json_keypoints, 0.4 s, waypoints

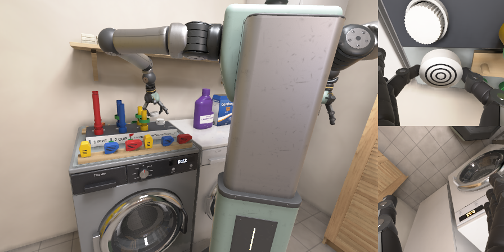R 324 -350 212, 0 -1 -100, 0 100 -1, 126, tips 0 -75 145, 23 74 147, 0 74 147, -23 74 147. L 476 532 127, 30 -3 -95, -43 89 -16, 52, tips 0 36 145, 23 -82 144, 0 -34 146, -23 -86 142. Base. Camera -611 156 409, 95 12 -30, 15 -99 6
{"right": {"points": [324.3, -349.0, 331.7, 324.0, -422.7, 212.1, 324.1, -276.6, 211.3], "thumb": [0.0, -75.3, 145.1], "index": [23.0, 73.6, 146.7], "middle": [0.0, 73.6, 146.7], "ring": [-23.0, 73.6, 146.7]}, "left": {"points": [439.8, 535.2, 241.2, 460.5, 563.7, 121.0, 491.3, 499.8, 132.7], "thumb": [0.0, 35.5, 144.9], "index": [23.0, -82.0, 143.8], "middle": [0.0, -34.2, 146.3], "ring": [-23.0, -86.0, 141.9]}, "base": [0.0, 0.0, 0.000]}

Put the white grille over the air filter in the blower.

{"right": {"points": [325.4, -349.6, 331.2, 325.1, -423.3, 211.5, 325.2, -277.2, 210.8]}, "left": {"points": [423.9, 484.0, 245.2, 442.8, 512.9, 126.7, 450.1, 456.0, 127.9], "thumb": [0.0, 13.8, 139.1], "index": [23.0, -81.6, 144.1], "middle": [0.0, 0.5, 135.4], "ring": [-23.0, -89.0, 139.4]}, "base": [-0.1, 0.0, 0.000]}
